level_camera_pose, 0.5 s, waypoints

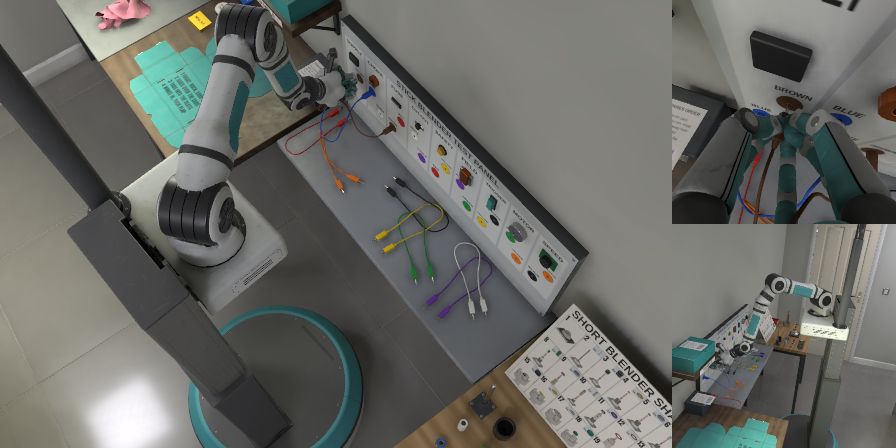R -69 1483 1198, 54 61 58, 22 56 -80, 5, tips 0 -9 144, 9 -3 144, 5 7 144, -4 14 147, -11 -8 147. Base. Camera 1692, -6 89 45, 100 7 0
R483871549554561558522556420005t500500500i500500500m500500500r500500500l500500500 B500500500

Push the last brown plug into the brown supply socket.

R484871550554561558522556420000t500510494i484505489m491487490r509479486l519511487
